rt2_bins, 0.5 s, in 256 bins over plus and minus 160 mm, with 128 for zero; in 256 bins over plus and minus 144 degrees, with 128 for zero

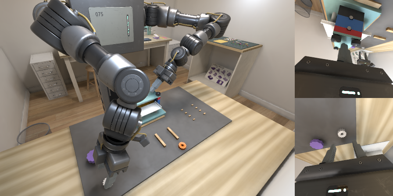R 658 -248 77, 2 -37 -93, 100 4 0, 52. L 408 67 133, 3 -74 -67, 100 4 -1, 0. Base. Camera 880 -238 497, -69 41 -59, 50 87 1

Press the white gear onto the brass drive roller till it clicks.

0 127 128 93 128 128 128 134 128 128 128 128 128 128 254 128 128 128
